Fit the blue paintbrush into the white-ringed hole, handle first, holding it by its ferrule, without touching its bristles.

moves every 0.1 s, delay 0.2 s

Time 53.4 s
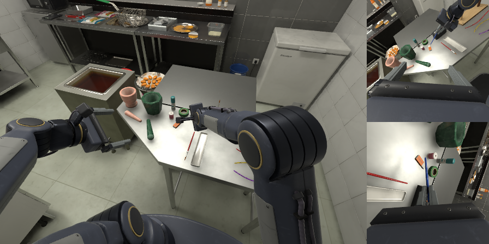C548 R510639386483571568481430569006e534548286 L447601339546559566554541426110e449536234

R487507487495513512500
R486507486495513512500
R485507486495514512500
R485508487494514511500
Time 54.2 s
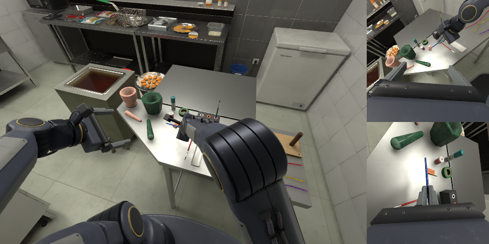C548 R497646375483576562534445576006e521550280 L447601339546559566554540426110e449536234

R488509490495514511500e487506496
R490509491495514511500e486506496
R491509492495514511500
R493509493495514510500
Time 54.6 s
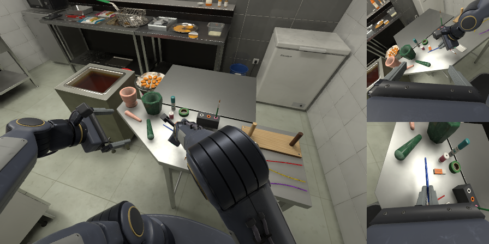C548 R492650371483578560558459570006e515553278 L447601339546559566554540426110e449536234

R494508495495514510500
R495509495494514510500
R497509496494514510500
R498510497495515510500
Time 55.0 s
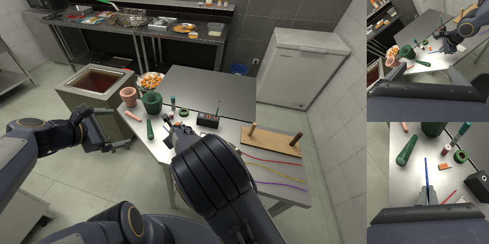C548 R488655368483580557578475558006e509556277 L447601339546559566554541426110e449536234

R499512497495515510500
R501515498495514509500
R502517499496511507500
R502517499498507504500
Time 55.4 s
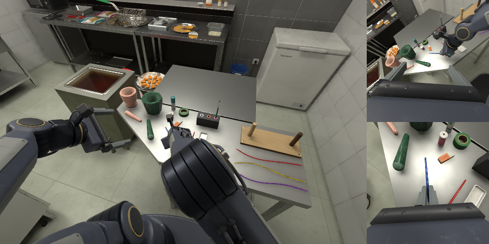C548 R487659367483583554591492541006e506559277 L447601339546559566554541426110e449536234

R501513499
R501508499500501501500
hold
R501500499500500500517
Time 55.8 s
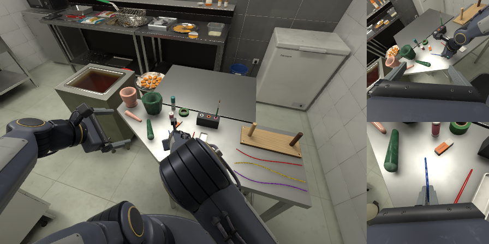C548 R487666367484584553595500530006e505563281 L447601339546559566554541426110e449536234

hold
hold
hold
hold
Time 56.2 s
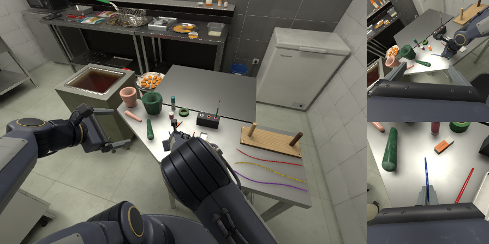C548 R487667367484584553596500529006e505563281 L447601339546559566554541426110e449536234

hold
hold
hold
R501491497
R502484495
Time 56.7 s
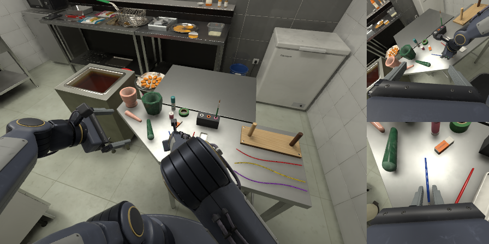C548 R487667367484584553596500529023e505563281 L447601339546559566554541426110e449536234

R504484489503499501500
R506488483507499502500
R507492480509500503500
R506493480509500503500
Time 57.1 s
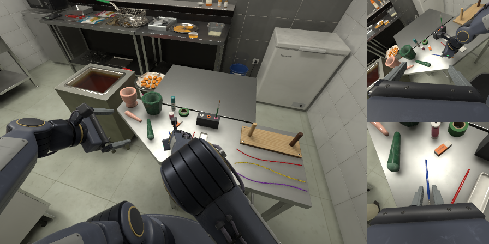C548 R488663365483583554595500530023e507559278 L447601339546559566554540426110e449536234

R506493483508500503500
R504495486505500502500
R502497491
hold
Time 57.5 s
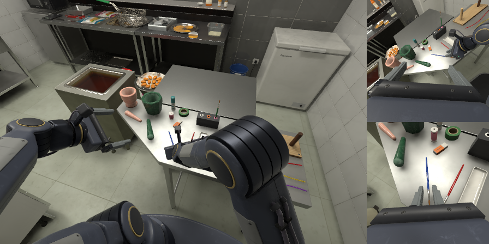C548 R490659357480574564595500530023e525550283 L447601339546559566554541426110e449536234

hold
hold
hold
hold
R502500499
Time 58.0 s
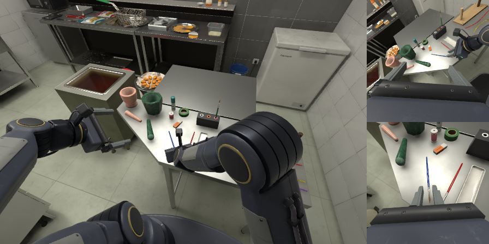C548 R491659355479573565595500530023e527549283 L447601339546559566554541426110e449536234

hold
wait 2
R500506501501500500500
R500512503
R500515504
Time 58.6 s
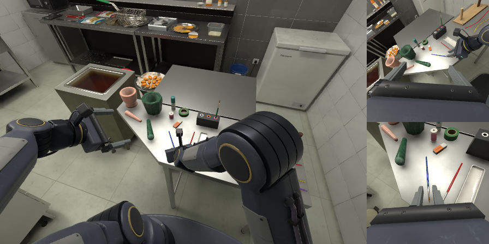C548 R491659355479573565595500530023e527549284 L447601339546559566554541426110e449536234

R500513503
R500511502
R500508501e498507506
Re497503502
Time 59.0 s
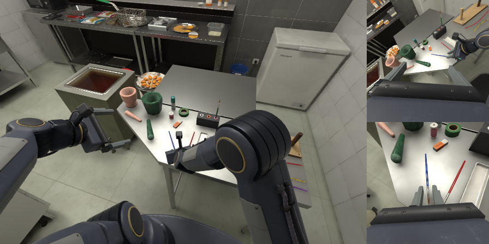C548 R491665357479573566595500530023e528554289 L447601339546559566554541426110e449536234

R500500500
hold
R501500499500500500477
hold
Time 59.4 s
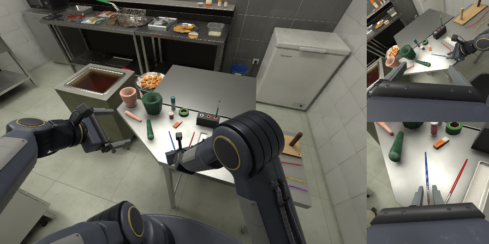C548 R490667357479572566595500530023e527556291 L447601339546559566554541426110e449536234

hold
hold
hold
hold
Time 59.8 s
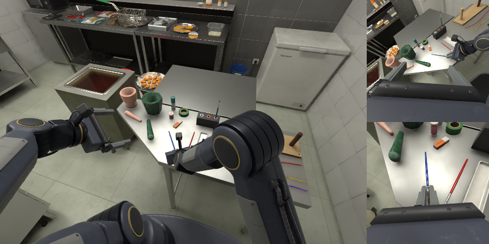C548 R490667357479573566595500530006e527556291 L447601339546559566554540426110e449536234

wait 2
R501487499501498499500
R501476500501496497500
R502473500502493493500
R504478501504489489500
